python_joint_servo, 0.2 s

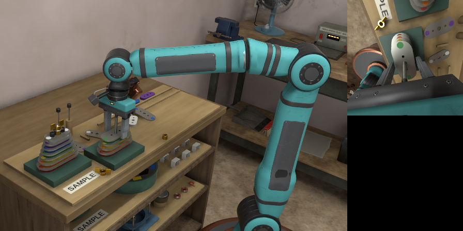R joints -41 -7 107 0 80 125, 460 343 99, 0 0 -100, 99 11 0, 57. Camera -362 1136 772, 53 -71 -47, -76 -64 10
arm.servo_j([-0.710, -0.114, 1.862, 0.001, 1.394, 2.175])
arm.gripper.move(0.057)

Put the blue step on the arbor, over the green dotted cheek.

arm.servo_j([-0.710, -0.118, 1.828, 0.001, 1.434, 2.175])
arm.gripper.move(0.017)
